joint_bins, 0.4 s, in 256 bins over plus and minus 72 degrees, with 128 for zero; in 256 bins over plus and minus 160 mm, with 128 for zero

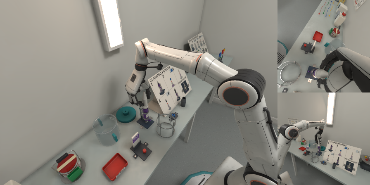R joints -9 25 64 -18 108 -113, 627 126 214, -3 -35 -94, 3 94 -35, 36, tips 21 37 176, 34 95 178, 8 94 177, -14 59 84, -31 57 76. Torso joints 345. Base. Camera 159 446 702, 68 -42 -60, -57 -81 -9

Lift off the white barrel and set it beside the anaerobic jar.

130 113 150 140 90 204 68 128 128 128 128 128 128 128 128 128 128 128 132 128 128 131 128 128 128 128
